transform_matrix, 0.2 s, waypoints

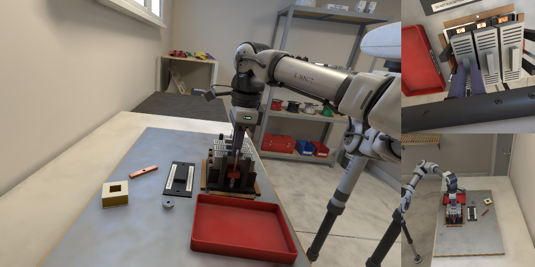R 612 56 132, 0 0 -100, 1 -100 0, 9. Base. Camera 706 539 364, 0 -93 -38, -99 -5 10
matrix: 1.000 0.014 -0.002 0.612 0.014 -1.000 0.001 0.056 -0.002 -0.001 -1.000 0.132; gripper: 0.009
base: 0.000 0.000 0.000

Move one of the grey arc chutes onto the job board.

matrix: 1.000 0.015 0.000 0.612 0.015 -1.000 0.004 0.056 0.000 -0.004 -1.000 0.172; gripper: 0.000
